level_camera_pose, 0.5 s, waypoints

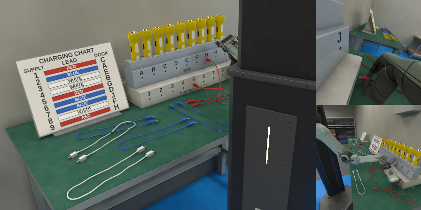R 380 575 1637, -14 94 32, 90 -1 43, 1, tips 23 40 129, 25 67 131, 8 54 75, -14 53 66. Base. Camera 599, -3 40 92, 100 7 0
R595644659486594532590499543001t500500500i500500500m500500500r500500500 B500500500

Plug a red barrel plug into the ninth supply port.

R594642659486594532590499543000t502510495i502490494
